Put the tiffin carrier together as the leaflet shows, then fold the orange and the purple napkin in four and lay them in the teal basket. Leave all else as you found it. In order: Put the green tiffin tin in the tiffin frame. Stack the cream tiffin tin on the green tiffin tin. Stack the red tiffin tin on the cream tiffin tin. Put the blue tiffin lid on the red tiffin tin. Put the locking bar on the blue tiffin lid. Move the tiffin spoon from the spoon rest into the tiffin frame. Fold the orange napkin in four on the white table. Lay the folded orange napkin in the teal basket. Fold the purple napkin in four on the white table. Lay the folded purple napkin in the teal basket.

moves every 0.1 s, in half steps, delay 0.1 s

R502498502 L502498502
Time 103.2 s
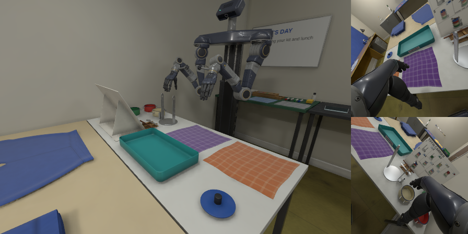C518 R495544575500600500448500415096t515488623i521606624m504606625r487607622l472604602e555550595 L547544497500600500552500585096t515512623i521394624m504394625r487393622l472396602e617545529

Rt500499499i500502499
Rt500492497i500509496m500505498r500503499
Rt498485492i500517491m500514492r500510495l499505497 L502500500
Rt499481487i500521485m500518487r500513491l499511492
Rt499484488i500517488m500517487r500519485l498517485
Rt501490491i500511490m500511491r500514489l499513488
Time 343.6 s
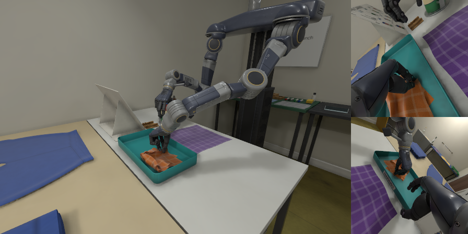C518 R486562460497600492460491409059t515510624i523584625m506584625r490540566l478539559e550541537 L485589414500600500568500426000t515461625i525452625m506451626r490460565l479461558e572514406

Lt507455472r500500497l501499498
Ll500500498
Lr500500497l500500498
Ll500500498
Lr500499497l500499498
Ll500499498
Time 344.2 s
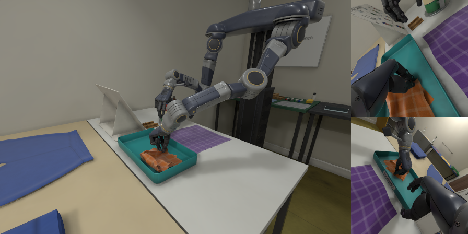C518 R486562460497600492460491409059t515510624i523584625m506584625r490540566l478539559e550541537 L485589414500600500568500426000t515460625i525453625m506452625r490460559l479460554e572514406

Ll500499498
L502496502r499499498
L502492502500498500500l500499499
L501486504500496500500r500499499
L497482507500492500500r500498499
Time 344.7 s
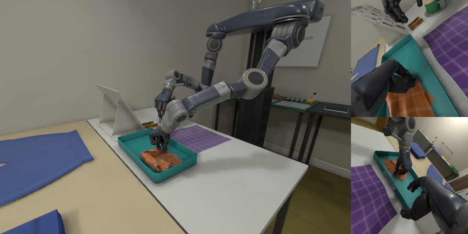C518 R486562460497600492460491409059t515510624i523584625m506584625r490540566l478539559e550541537 L485588414500600500568500427000t515460625i525453625m506452625r490458556l478459551e572514406

L491482509500486500500e505498491
L486486512500482500500
L482490515500478502500
L480496517500476502500
L480500513500474500500
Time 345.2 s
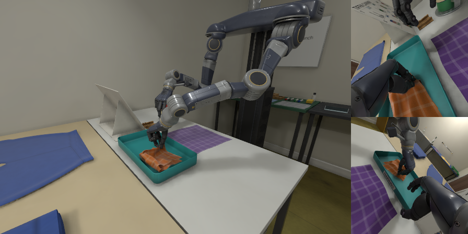C518 R486562460497600492460491409059t515510624i523584625m506584625r490540566l478539559e550541537 L482585417500600500578500437000t515460625i525453625m506452625r490457556l478458551e574515404

L479500511500474500500
L479502509500476500500
L481504509500478500500
L484502504498482502500
L490500503498488502500
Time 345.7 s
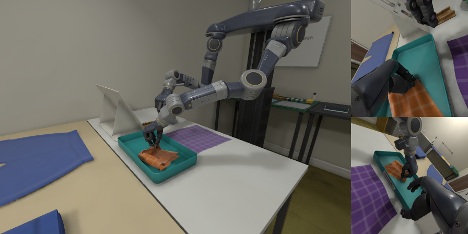C518 R486562460497600492460491409059t515510624i523584625m506584625r490540566l478539559e550541537 L475586419501600501590500457000t515460625i525452625m506452625r490457556l478458551e572515407

L496500503500494500500
hold
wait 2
Li491521488m498520486
Lt504468482i495512493m499511491r500501502l500501501
Lt501492495i499496499m500495498r500502506l501501503
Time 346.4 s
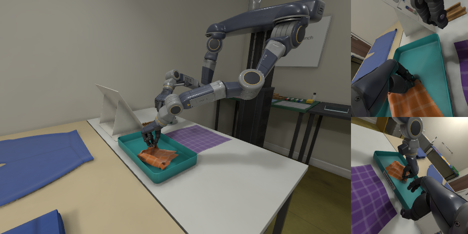C518 R486562460497600492460491409059t515510624i523584625m506584625r490540566l478539559e550541537 L473586420500600500592500462000t516459625i525452625m506452625r490457556l478458551e571515408

Lt500511499i501486500m500484500r500501506l501503506
Lt500516500i502483500m501483501r500502507l501502507
Lt499517502i501486500m501486502r500501505
Lt500507501i500495500m500495501r500501503
Lt500501501i500501500
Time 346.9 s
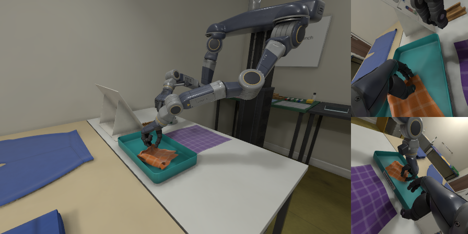C518 R486562460497600492460491409059t515510624i523584625m506584625r490540566l478539559e550541537 L473586420500600500592500462024t515472624i524433625m507434625r490460565l479461559e571515408

Lm500501500r500500501
Lt500499500
hold
L504496499
L504492499
L504482501
L502472500
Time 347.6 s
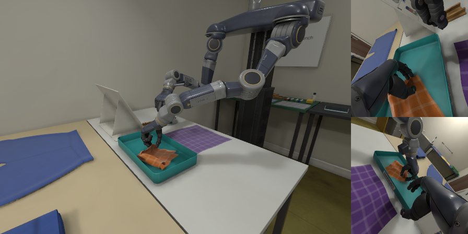C518 R486562460497600492460491409059t515510624i523584625m506584625r490540566l478539559e550541537 L474585420500600500592500462024t515473624i524434625m506433625r490460566l479461559e572515408

L501466496500496500500
L501464492500492502500
L500470484501484504500
L499478478501476504500e514498482
L498486472501470506500
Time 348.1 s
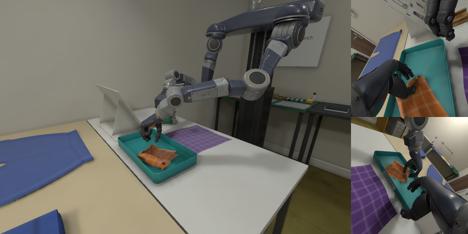C518 R486562460497600492460491409059t515510624i523584625m506584625r490540566l478539559e550541537 L473577418499600500595501468024t515473624i524434625m506433625r490460566l479461559e574515404

L497488468501468508500
L497490468501468506500
L497490468501468506500
L498492472499468506500
L498492474499472506500
